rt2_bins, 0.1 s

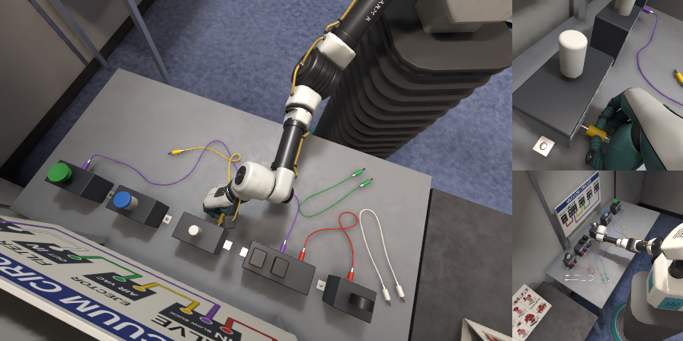R 457 -635 29, 37 4 -93, -33 -93 -17, 1, tips 18 34 106, 19 55 108, 7 45 63, -10 43 56, -22 42 51. Base. Camera 567 -541 718, -35 2 -94, 3 100 0

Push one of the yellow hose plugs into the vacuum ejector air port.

0 129 128 128 129 130 125 255 128 128 128 128 128 128 128 128 128 128 128 127 128 128 128 128 128 128
